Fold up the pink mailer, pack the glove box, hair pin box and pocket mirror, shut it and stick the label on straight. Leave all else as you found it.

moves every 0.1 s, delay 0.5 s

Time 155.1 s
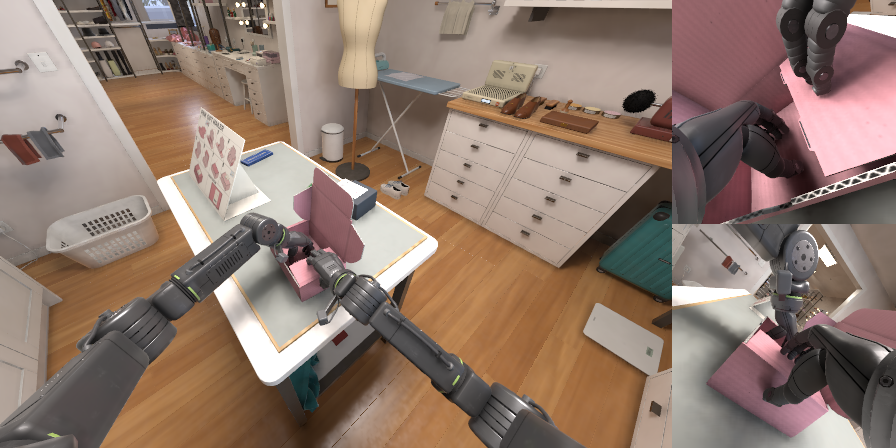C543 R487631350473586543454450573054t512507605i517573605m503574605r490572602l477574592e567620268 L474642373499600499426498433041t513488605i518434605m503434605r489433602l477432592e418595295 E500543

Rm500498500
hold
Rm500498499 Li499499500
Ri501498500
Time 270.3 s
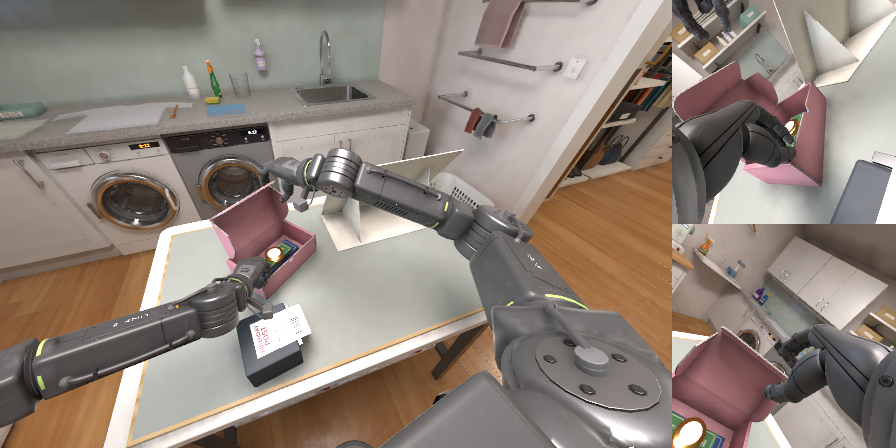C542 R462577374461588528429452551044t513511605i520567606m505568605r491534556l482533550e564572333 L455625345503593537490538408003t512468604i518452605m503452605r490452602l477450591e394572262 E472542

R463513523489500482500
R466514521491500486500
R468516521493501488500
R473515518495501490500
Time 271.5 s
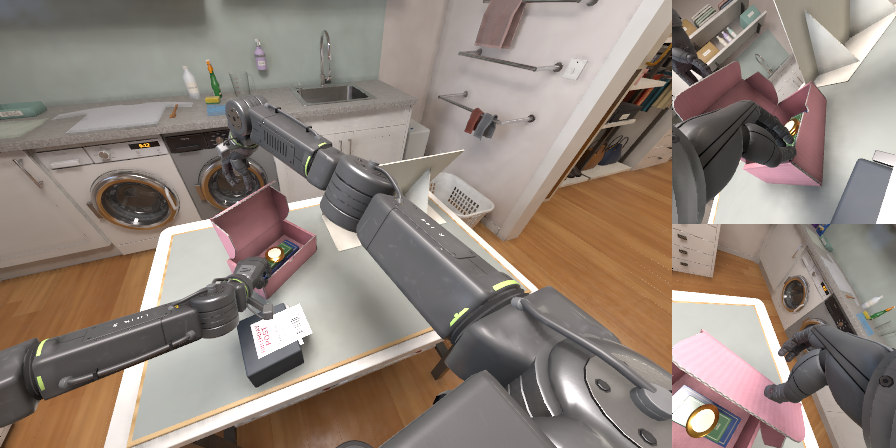C542 R438584390507600495418509557044t513511605i520567606m505568605r491534556l482533550e507550329 L456625345504593538490538408003t513468604i518452605m503452605r490452602l477450591e395572262 E472542

R531517479e555521518 Lt499513502
R525518483e542514511
R515518489t499499500e526509505
R508519493e514508502 Lt499512503
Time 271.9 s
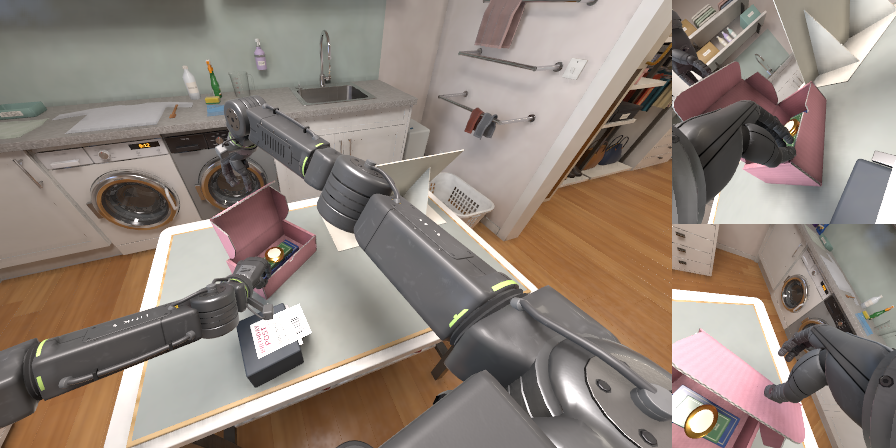C542 R439585390508600495419509558044t513511605i520567606m505568605r491534556l482533550e512553332 L456625345504593538490538408003t513468604i518452605m503452605r490452602l477450591e395572262 E472542

R506519495
R507520495
R510521493
R513521492
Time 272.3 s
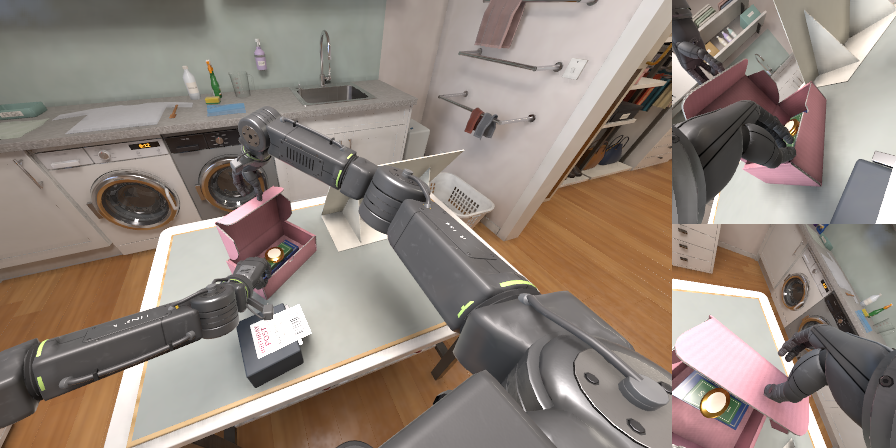C542 R447590384507600496419508558043t513512605i520567606m505568605r491534556l482533550e527559336 L456625345504593537490538408003t512468604i518452605m503452605r490452602l477450591e394572262 E472542

R515521490t500501499
R516521489
R515520489
R512516492
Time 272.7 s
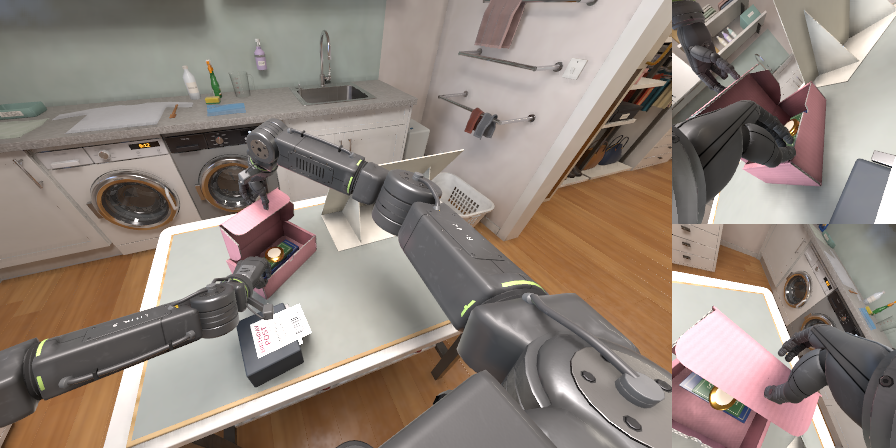C542 R449596382507600495419509558045t512510605i520567606m505568605r491534556l482533550e531562337 L456625345504593537490538408003t512468604i518452605m503452605r490452602l477450591e394572262 E472542

Rt500502501
hold
Rt500504501
Lt500513502
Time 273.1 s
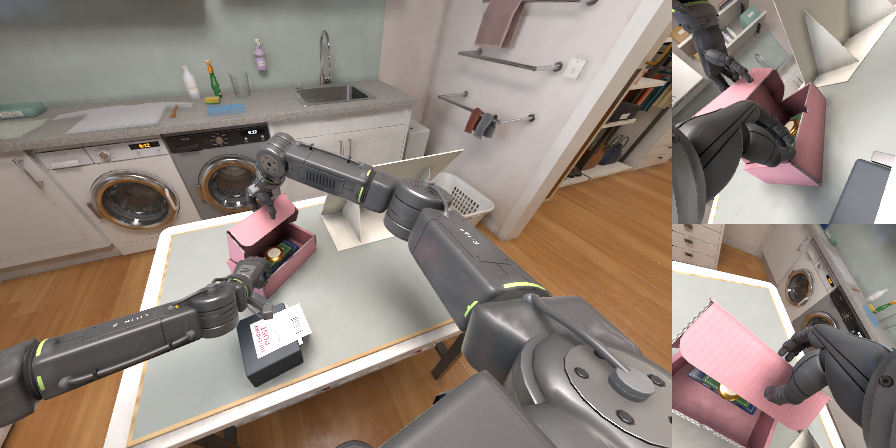C542 R454602379507600495419509558045t512510604i520567606m505568605r491534556l482533550e538566337 L456625345504593538490538408003t512468604i518452605m503452605r490452602l477450591e394572262 E472542

Rt501506500i500497500m500498500
R500504500500500501500t501509499i500496499m500496499r500500499l500500499 L499505497
R504509497501500502500l500500498 L499500483t500513503e493498492
R509514494503500505500t501509499i500496499m500497499r500501498 L498494466e485496483
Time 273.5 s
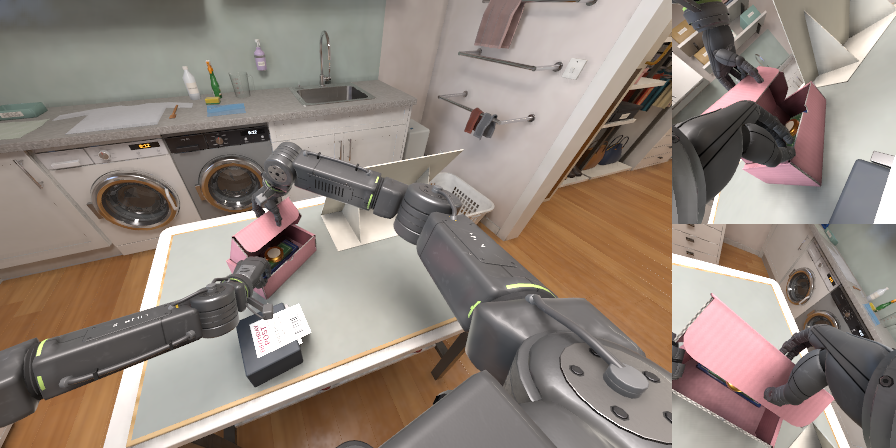C542 R456604378507600495419509558047t512508604i520568606m505568605r492534554l482533550e540567337 L455625345504593538490538408003t512468604i518452605m503452605r490452602l477450591e394572262 E472542

R513518491506500509500t500508499i500497500m500498500l501501498 L494490457t500514503e480494476
R515520489509500513500r500501499 L491487456t500495499e478493472
R515521489510500516500i500499501r500501498l501500498 L487488459t500490498
R514522490511500516500t500505500m500499501l500500498 L486489464t500490498
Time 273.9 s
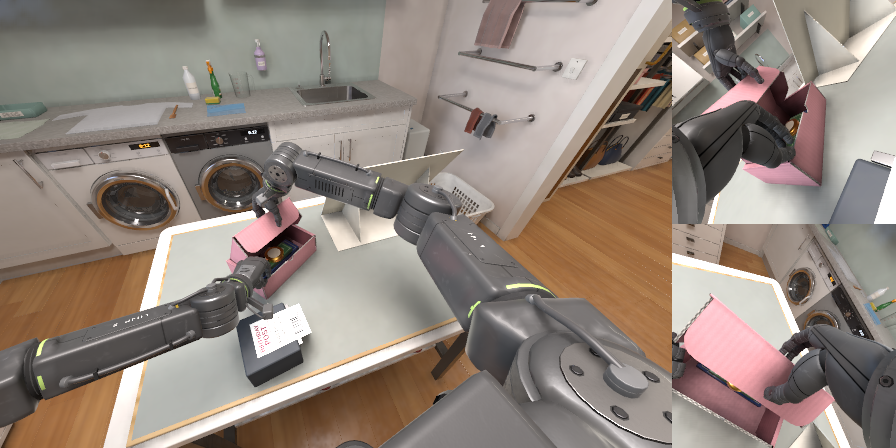C542 R456605377507600495419508558043t512510605i520566605m505566605r492534553l482533549e540567337 L455625345504593537490538408003t512468603i518452605m503452605r490452602l477450591e394572261 E472542

R511522491510499515500t500504500i500500501l500500499 L489493474
R508521493508499513500t500503500m500500501r500500501
R507519495507499511500t500503500l500500501
R507517495507500510500i500500499r500499502l500500502
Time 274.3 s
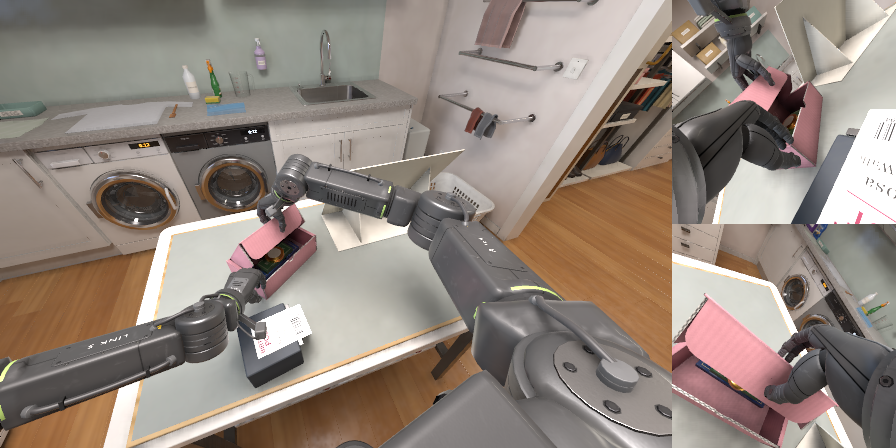C542 R459609375497600503419496558041t513511604i520564605m505565604r492535551l482534547e552573334 L454622332504593538491538408012t512477606i518452605m503452605r490452602l477450591e388571253 E472542

R507516495507500511500t500504500r500499502
R507515494507500511500t500504500
R505511496505500508500t500509499i500498500m500497499 L500499499
R503507497t500512499i499497500m500496499
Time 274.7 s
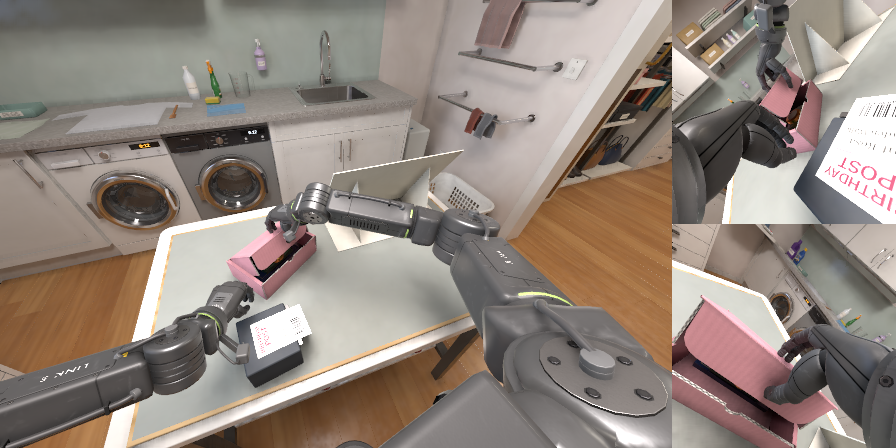C542 R462615373481597514421476556044t513509605i520566606m505566605r492535550l482534546e561579331 L450620325504593537491538408005t512470605i518452605m503452605r490452602l477450591e384570248 E472542

Rt500511499m500494499r500500499l500500499
Ri499495500
Ri500495500
hold
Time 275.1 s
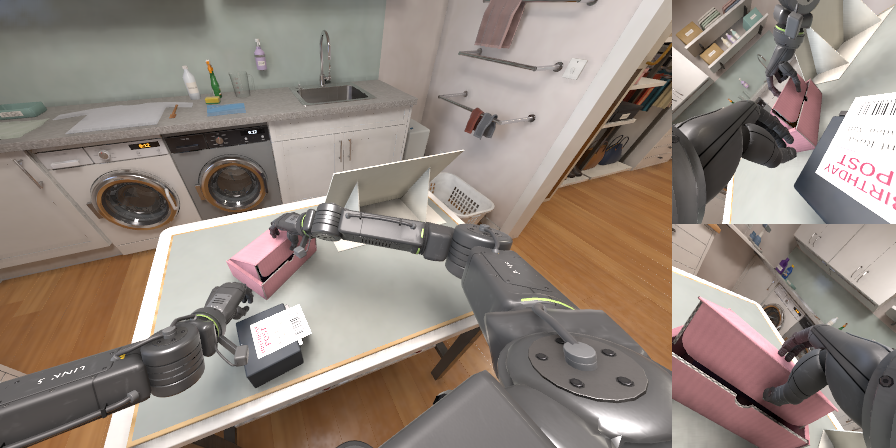C542 R464620372469593521424463554047t513507605i520567605m505568606r492534552l482534548e567585326 L450620324504593537490537408005t512470604i518452605m503452605r490452602l477450591e384570247 E472542

R500500499499500498500r500501499
R500499499496500494500l501500499
R501498499494500490500t500508500r500501498l501500498
R501498499492500488500t500506500i500497500m500495499
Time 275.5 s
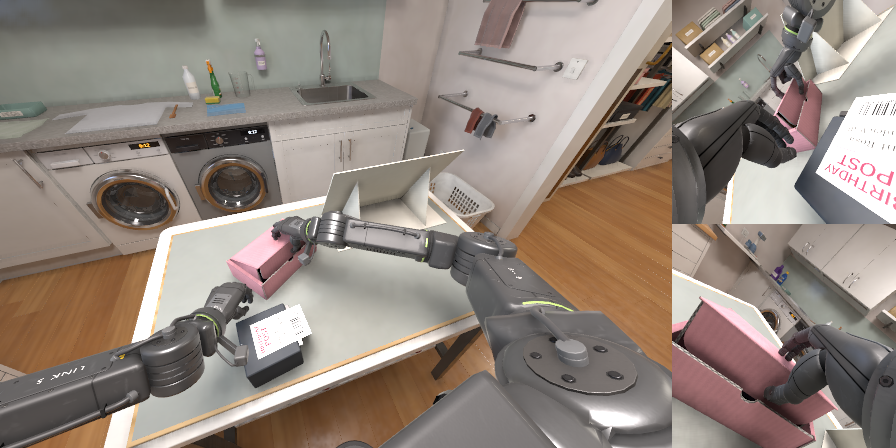C542 R464621371467592523425460553046t512510604i520567605m505569605r492534552l482534547e568586325 L450620324504593537490537408005t512470604i518452605m503452605r490452602l477450591e384570247 E472542

R501498499491500486500t500504500m500496499
R502501498489500483500t500503500i500498500r500500501l500500501e481481514
R502503498487500481500t500506499m500494499
R502505498486500479500t500509499i499496499m500494499
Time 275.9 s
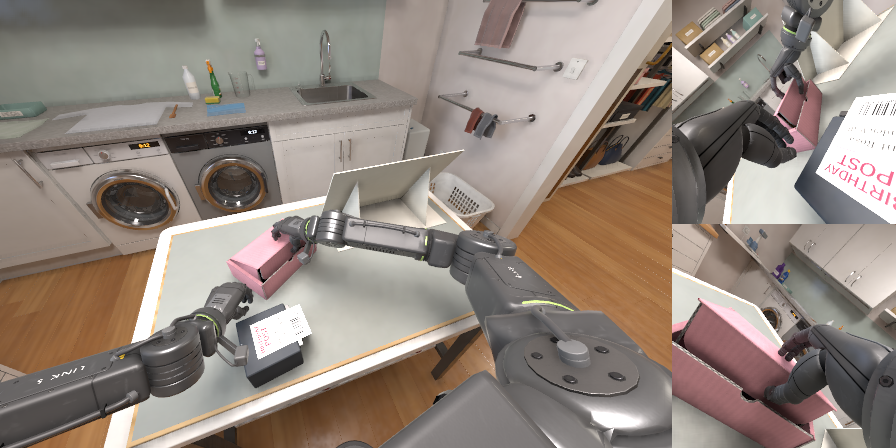C542 R465621371471594520424465554044t512510604i520566605m506568605r492535550l482534546e567584327 L450620324504593537490537408005t512470604i518452605m503452605r490452602l477450591e384570247 E472542

R502506498486500481500t501508499i499496499r500500499l500500499
R502507498489500484500t500506500
R501507498492500488500t500504500m500498501 L500500499
R501508498t500499500i500501501m500502501r500500501l500500501
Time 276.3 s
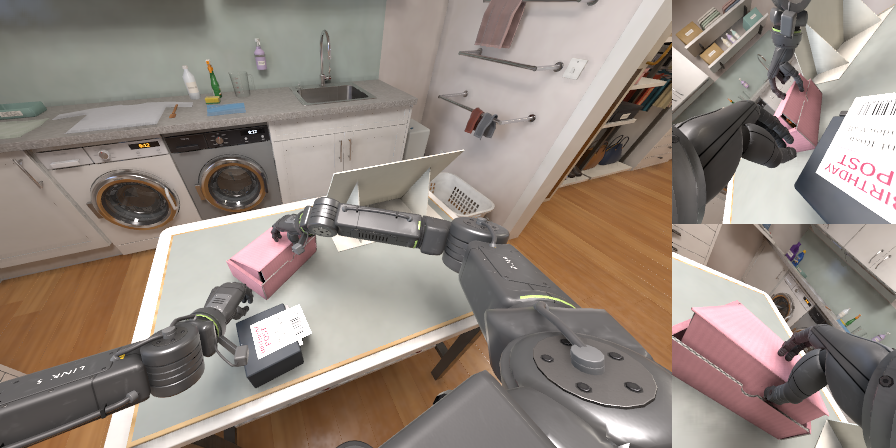C542 R465621371487599509419484557044t512511605i520566605m506567605r492535550l482534546e562578331 L450620324504593537490537408005t512470604i518452605m503452605r490452602l477450591e384569247 E472542

R501507498t500494500i501504501m500505501r500499503l500499503
Ri501505501m500506501
Ri501505500m500503500
Ri500504500r500500502l500500501
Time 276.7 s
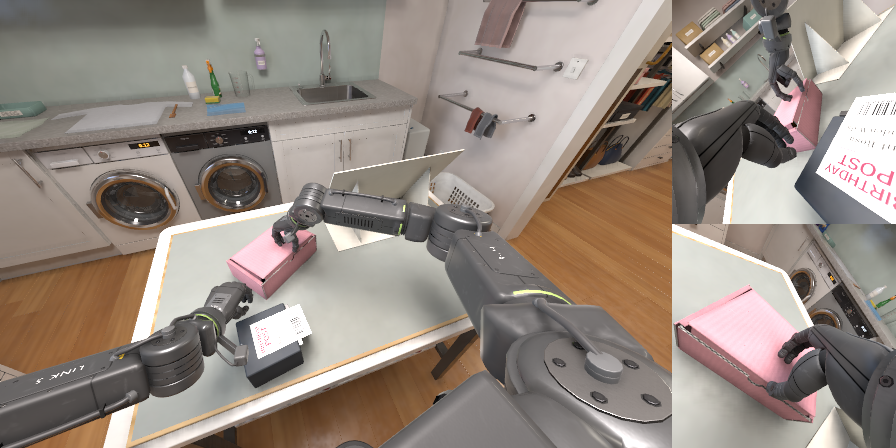C542 R467623370505600496419507558034t513517604i519564605m506563604r492535550l482534545e555575333 L450620324504593537490537408005t512470604i518452605m503452605r490452602l477450591e384569247 E472542

Ri500504500l500500501
Rl501500501
R500498499r500500502l501500501
R502489497l500500501
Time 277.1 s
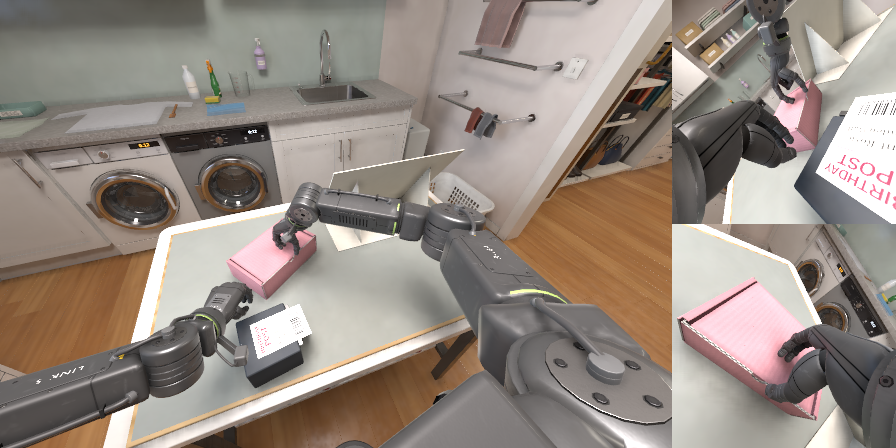C542 R467625370508599494419510558043t513512604i520567605m506568605r492534553l482533548e553575333 L450620324504593537490537408005t512470604i518452605m503452605r490452602l477450591e384569247 E472542

R505478496501500502500l500500501
R510470492502500503500i500499500
R515468489504500505500i500498500
R518468487504500506500i500497500
R518470487504500506500
R513479490i500499500
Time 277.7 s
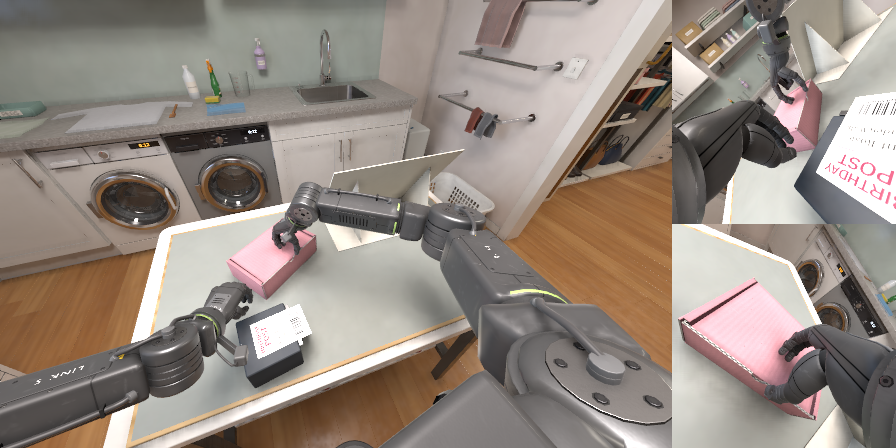C542 R467622369508600494419510558045t513511604i520570605m506568605r492534555l482533550e554575333 L450620324504593537490537408005t512470604i518452605m503452605r490452602l477450591e384569247 E472542

R507488493
hold
R501498498
hold
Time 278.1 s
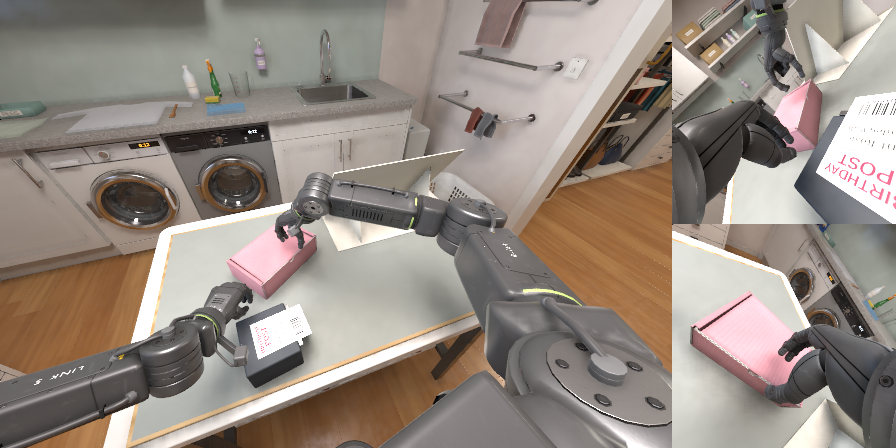C542 R472612366502600499419502558044t513511604i520568605m506568605r492534555l482533550e563572332 L450620324504593537490537408005t512470604i518452605m503452605r490452602l477450591e384569247 E472542

hold
hold
hold
hold
